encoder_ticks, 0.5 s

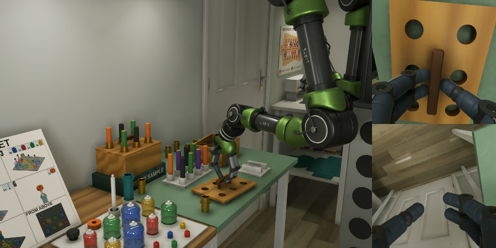R joints 31 -6 140 -32 -98 -126, 364 -449 285, 26 -8 -96, 9 99 -6, 25, tips 0 -22 145, 12 20 146, -12 21 147. L joints -14 -29 118 -14 -55 -157, 325 178 48, -6 0 -100, 100 8 -6, 11, tips 0 15 145, 12 -13 147, -12 -13 147. Torso joints 721. Base. Camera -457 1144 554, 69 -68 -25, -70 -71 0
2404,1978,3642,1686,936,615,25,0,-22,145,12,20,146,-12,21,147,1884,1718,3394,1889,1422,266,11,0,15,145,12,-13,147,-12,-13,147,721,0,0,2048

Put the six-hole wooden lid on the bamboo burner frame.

2404,1978,3642,1686,936,615,25,0,-22,145,12,20,146,-12,21,147,1886,1715,3442,1898,1379,252,0,0,-18,124,12,14,132,-12,15,132,721,0,0,2048
